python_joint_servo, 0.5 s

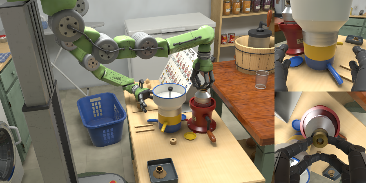R joints -16 46 24 23 138 121 -151, 644 -38 232, -6 -4 -100, 59 -81 0, 25, tips 18 -20 146, 18 20 146, -18 5 140, -18 -6 140. L joints 25 -23 46 30 119 -99 -6, 437 91 100, 50 -86 -10, -87 -50 0, 126, tips 18 74 146, 18 -74 147, -18 -74 146, -18 74 147. Torso joints 770. Base. Camera 222 -1206 856, 8 88 -46, 99 -13 -7
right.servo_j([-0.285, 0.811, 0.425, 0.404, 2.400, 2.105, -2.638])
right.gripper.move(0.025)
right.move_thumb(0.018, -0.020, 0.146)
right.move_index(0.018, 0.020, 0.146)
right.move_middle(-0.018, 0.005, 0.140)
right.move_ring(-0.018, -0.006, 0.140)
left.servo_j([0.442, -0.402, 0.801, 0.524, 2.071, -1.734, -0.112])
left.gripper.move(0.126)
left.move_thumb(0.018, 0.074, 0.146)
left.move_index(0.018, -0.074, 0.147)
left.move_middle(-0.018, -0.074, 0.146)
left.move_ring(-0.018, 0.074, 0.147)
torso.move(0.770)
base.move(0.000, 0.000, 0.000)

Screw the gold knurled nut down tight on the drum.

right.servo_j([-0.286, 0.812, 0.357, 0.508, 2.411, 2.156, -2.055])
right.gripper.move(0.010)
right.move_thumb(0.018, 0.004, 0.135)
right.move_index(0.018, -0.014, 0.129)
right.move_middle(-0.018, -0.012, 0.131)
right.move_ring(-0.018, 0.011, 0.132)
left.servo_j([0.443, -0.403, 0.802, 0.524, 2.070, -1.734, -0.112])
left.move_index(0.018, -0.074, 0.146)
left.move_ring(-0.018, 0.074, 0.146)
